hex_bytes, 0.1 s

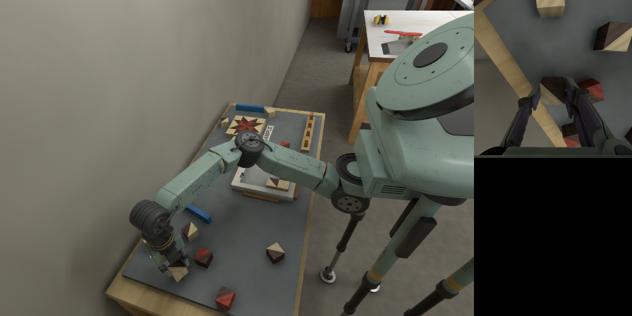R -232 720 324, 0 100 0, 72 0 70, 41. Base. Camera 1647, -4 68 73, 100 7 0

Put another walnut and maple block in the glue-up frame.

8179417678017FA7A7B95800800800
